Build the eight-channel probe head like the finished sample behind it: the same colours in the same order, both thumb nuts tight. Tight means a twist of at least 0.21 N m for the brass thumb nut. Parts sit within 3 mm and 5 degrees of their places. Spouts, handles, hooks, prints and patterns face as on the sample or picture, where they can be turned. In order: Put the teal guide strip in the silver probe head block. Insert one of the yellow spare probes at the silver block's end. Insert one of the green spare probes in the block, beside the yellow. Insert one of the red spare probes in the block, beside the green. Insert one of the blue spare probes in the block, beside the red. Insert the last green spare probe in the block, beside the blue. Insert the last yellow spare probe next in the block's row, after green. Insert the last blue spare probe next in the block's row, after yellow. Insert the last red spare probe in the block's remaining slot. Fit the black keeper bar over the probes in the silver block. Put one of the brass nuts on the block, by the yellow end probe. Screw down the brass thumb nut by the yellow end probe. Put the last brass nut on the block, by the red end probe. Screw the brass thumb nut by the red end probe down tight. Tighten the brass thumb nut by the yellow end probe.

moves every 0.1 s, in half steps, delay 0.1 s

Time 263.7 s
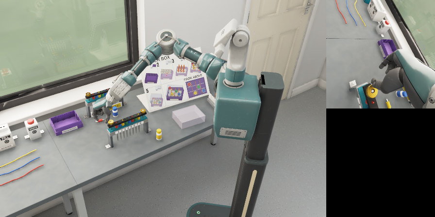C537 R429751561500600500403500525017t519527623i515574626m507544574r490540566l479538554e510670609

R529504499e505496506
R528502490e505498506
R525502483e501500502
R520502478
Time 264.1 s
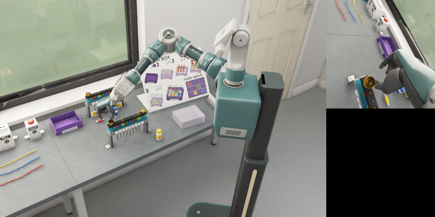C537 R434751561500600500403500525020t513524623i515574626m507544574r490540566l479538554e511669611

R511500474
R507500469
R498500470
R491500473
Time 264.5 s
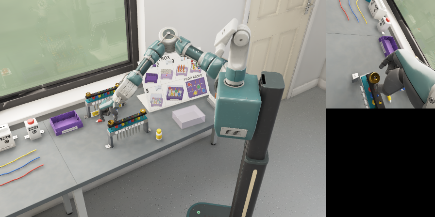C537 R436751557500600500403500525027t510517624i515574626m507544574r490540566l479538554e510669608

R483498480
R478498489
R476498497
R478500505
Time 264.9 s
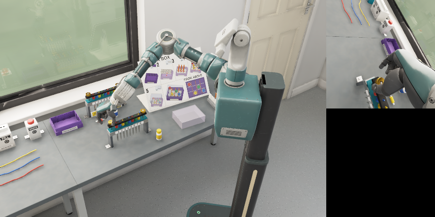C537 R433751553500600500403500524030t515514625i515574626m507544574r490540566l479538554e507670605

R481500512
R484498517
R490498523
R498500526e507496510
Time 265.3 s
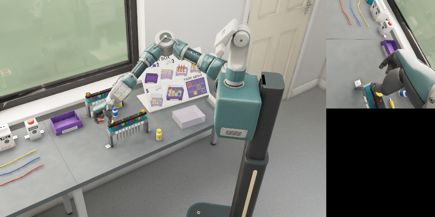C537 R429751555500600500403500525028t521516625i515574626m507544574r490540566l479538554e507671605

R508500528
R516500526
R524502519
R528504510
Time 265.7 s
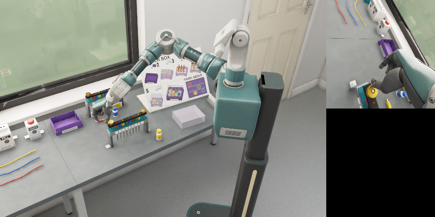C537 R429751560500600500403500525017t519527623i515574626m507544574r490540566l479538554e510669609

R530504500
R528502490
R525500483
R519500476
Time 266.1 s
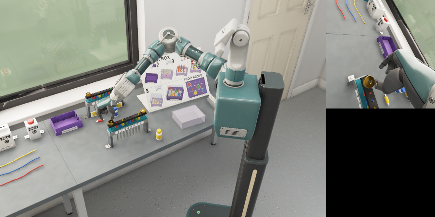C537 R434751562500600500403500525020t512524623i515574626m507544574r490540566l479538554e511669611

R511500474
R505500470
R498498470
R491498473
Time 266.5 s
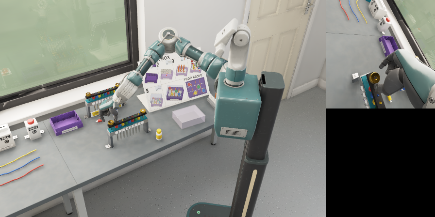C537 R436752557500600500403500525027t510517624i515574626m507544574r490540566l479538554e510669609

R483498480
R478498489e488500481
R476498497
R478498505
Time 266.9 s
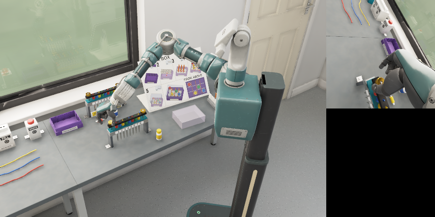C537 R433752553500600500403500524031t515513625i515574626m507544574r490540566l479538554e507669605

R481500512
R485500519
R491500522
R498500526
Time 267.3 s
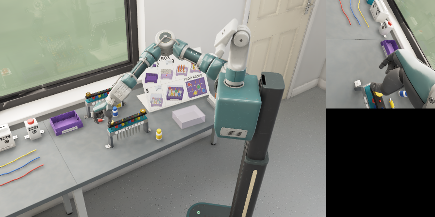C537 R429751555500600500403500525028t521516625i515574626m507544574r490540566l479538554e507670605

R506500529
R514500527
R524502519
R528504510
